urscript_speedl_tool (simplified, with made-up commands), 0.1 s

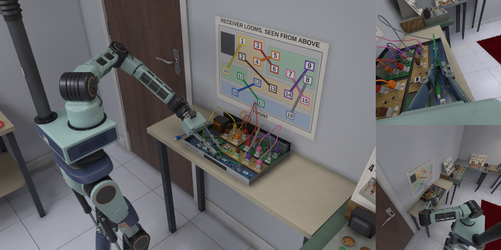R 60 940 1240, 58 47 -67, -75 -1 -66, 18. Base. Camera 991, -3 55 84, 100 6 0

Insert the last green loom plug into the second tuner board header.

speedl(in_tool([0.038, -0.009, -0.144, 0.00, 0.00, 0.00]), a=5)
rq_move(222)
set_base([0.000, 0.000, 0.00])
